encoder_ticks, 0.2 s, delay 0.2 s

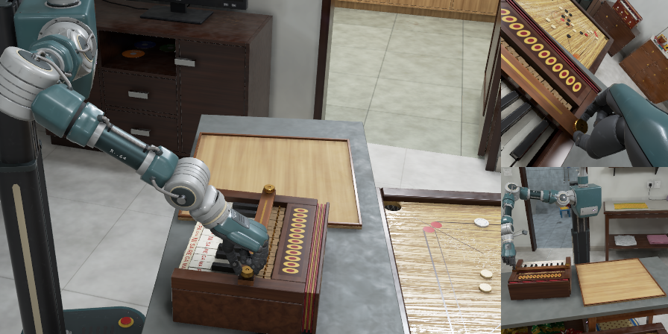R joints 25 107 -57 95 115 -21 -15, 409 -564 148, 1 0 -100, 100 -8 1, 6, tips 15 33 124, 15 65 125, 6 44 70, -10 40 62, -21 40 56. Torso joints 727. Base. Camera 264 -1615 960, 12 86 -49, 99 -13 2
2331,3268,1397,3131,3357,1805,1882,6,15,33,124,15,65,125,6,44,70,-10,40,62,-21,40,56,727,0,0,2048

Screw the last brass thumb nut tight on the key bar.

2268,3286,1434,3149,3293,1837,1993,0,19,64,110,21,35,112,6,44,65,-10,41,58,-21,39,52,727,0,0,2048
